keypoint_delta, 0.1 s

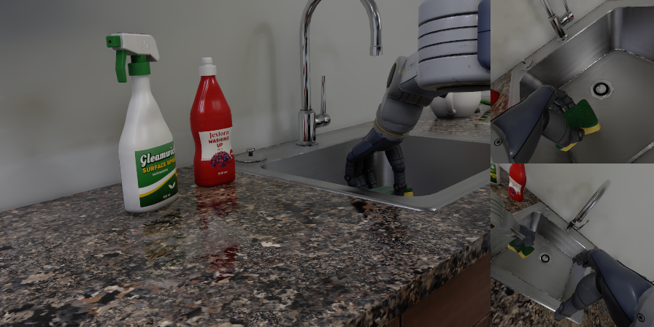R 461 42 946, 0 100 0, -68 0 74, 96, tips 15 -12 123, 21 106 124, 4 106 125, -13 107 122, -28 104 102. L 240 283 926, 18 98 5, 57 -7 -82, 44, tips 16 -16 125, 21 -74 126, 4 -74 125, -12 -70 122, -27 -71 109. Camera 1160, -1 23 97, 100 6 0

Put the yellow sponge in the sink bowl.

R500500500 L502551499491501513507499489t499494499i500503499m500501500r499501499l500500500
